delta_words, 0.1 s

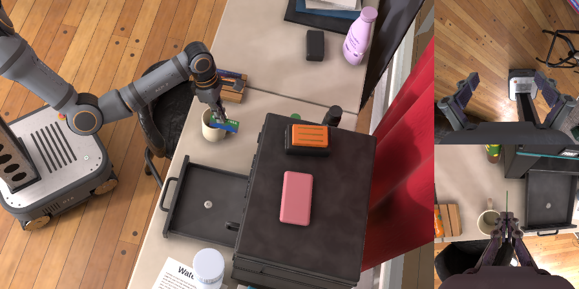R 41 1324 707, 28 93 -25, -28 -17 -95, 1. L -246 1369 1403, 0 100 0, 52 0 -85, 106. Camera 1499, 2 91 42, 100 -2 0

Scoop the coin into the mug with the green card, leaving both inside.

R left 13 down 16 near 78 tipnear 7 ccw 1 tipleft 1 close 1 L right 0 tipaway 0
